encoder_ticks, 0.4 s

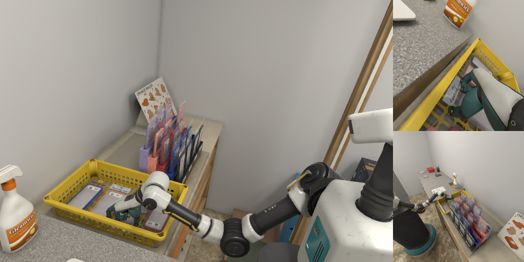R joints 33 1 86 1 -80 1, 606 -242 879, 0 0 -100, 100 -2 0, 50, tips 15 9 124, 21 42 63, 4 106 125, -10 38 59, -21 38 54. Torso joints 341. Base. Camera 380 444 1650, 2 -89 -45, -99 -9 13
2426,2064,3029,2055,1139,2060,50,15,9,124,21,42,63,4,106,125,-10,38,59,-21,38,54,341,0,0,2048

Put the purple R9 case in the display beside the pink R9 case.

2423,2064,3026,2055,1146,2060,50,15,9,124,21,42,64,5,106,126,-10,38,59,-21,37,54,341,0,0,2048
